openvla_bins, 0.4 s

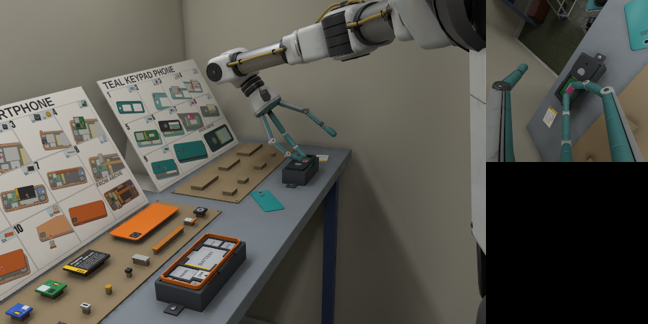R 154 -20 1170, 59 81 -4, -70 54 47, 73, tips 0 -96 200, 15 8 202, -14 5 201. Base. Camera 431, -4 -94 -33

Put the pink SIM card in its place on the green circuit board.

128 128 128 127 128 128 106 128 128 128 131 129 128 126 128 128 128 128 128
